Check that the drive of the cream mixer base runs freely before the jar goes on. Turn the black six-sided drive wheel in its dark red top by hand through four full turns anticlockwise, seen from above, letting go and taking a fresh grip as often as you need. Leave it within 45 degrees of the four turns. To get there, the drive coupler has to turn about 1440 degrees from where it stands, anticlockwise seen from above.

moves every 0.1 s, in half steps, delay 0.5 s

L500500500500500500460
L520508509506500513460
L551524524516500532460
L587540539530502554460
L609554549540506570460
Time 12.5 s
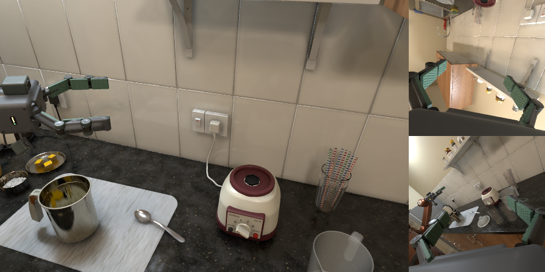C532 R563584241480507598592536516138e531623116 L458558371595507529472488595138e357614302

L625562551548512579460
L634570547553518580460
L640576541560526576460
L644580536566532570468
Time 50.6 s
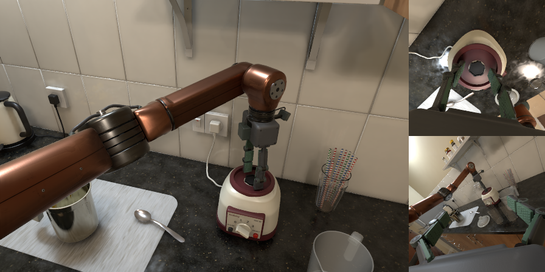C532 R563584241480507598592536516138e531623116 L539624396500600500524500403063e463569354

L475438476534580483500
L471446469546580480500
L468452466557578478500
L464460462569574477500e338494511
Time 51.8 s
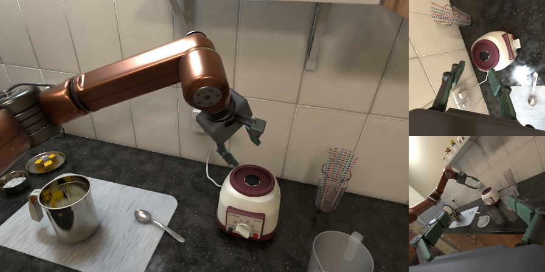C532 R563584241480507598592536516138e531623116 L528597386537582543428554457063e416562362

hold
hold
hold
hold
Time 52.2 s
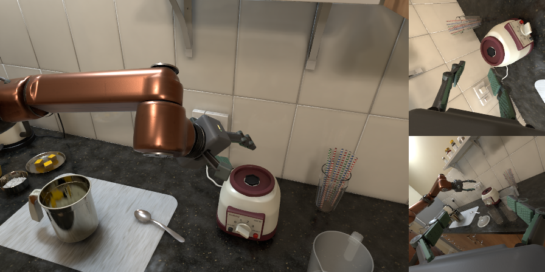C532 R562584240480507598592536516138e530623116 L523595379555557561428569500063e402555359

hold
hold
hold
hold
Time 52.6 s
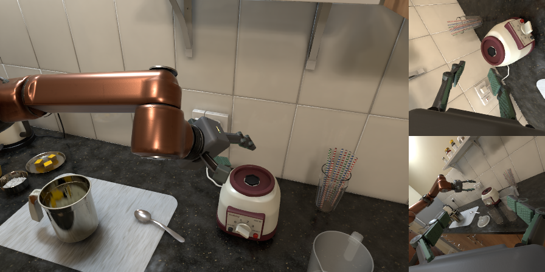C532 R563584241480507598592536516138e530623116 L523595379555557561428569501063e401555359

hold
hold
hold
hold
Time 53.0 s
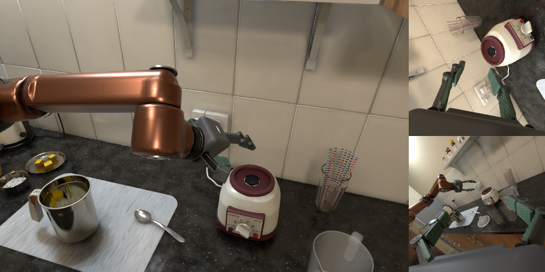C532 R563584241480507598592536516138e530623116 L523595379555557561428569501063e402555359

hold
hold
hold
hold
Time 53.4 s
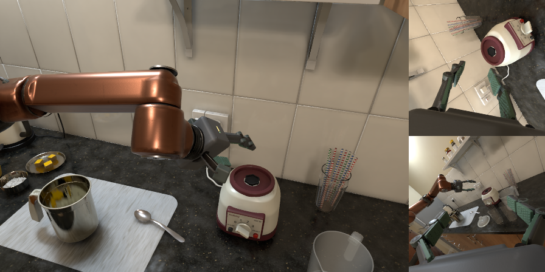C532 R563584241480507598592536516138e530623116 L523595379555557561428569501063e402555359

done
